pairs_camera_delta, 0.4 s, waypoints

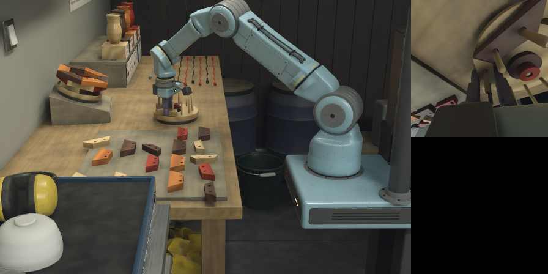R -134 -89 1881, 1 94 34, 39 -31 87, 23. Camera 603, 0 -94 -34

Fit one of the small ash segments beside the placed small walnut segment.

position x=+0 y=+0 z=+0 rotation rx=+0.1 ry=+0.0 rz=+0.0 grip=+15
